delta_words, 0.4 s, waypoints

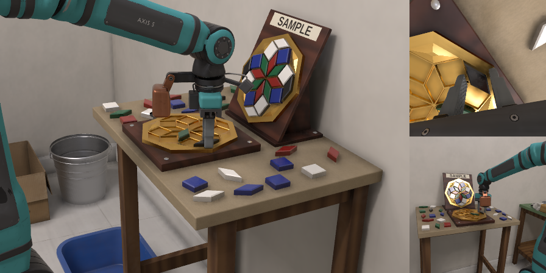R 15 535 1223, -1 100 0, 8 0 -100, 35. Camera 579, 1 40 92, 100 -1 0

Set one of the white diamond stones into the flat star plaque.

R up 7 near 1 tipaway 0 open 5
